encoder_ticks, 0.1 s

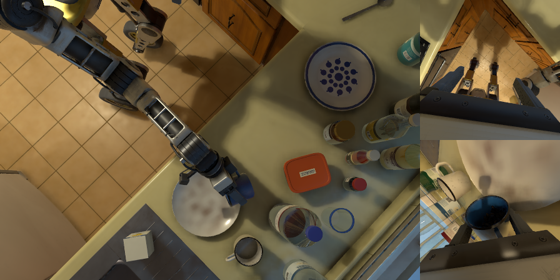R joints 34 2 27 78 -10 -63 -78, 615 -433 69, 66 -29 -69, -49 54 -69, 73. L joints 114 14 -87 101 -66 94 -91, 342 -14 311, 0 0 -100, 0 -100 0, 110. Torso joints 433. Camera 534 -433 1046, -3 11 -99, 95 31 0
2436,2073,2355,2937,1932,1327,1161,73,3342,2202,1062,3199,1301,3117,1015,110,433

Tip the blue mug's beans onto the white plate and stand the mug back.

2398,2064,2398,2992,2035,1336,1145,63,3342,2203,1062,3199,1301,3117,1015,110,433
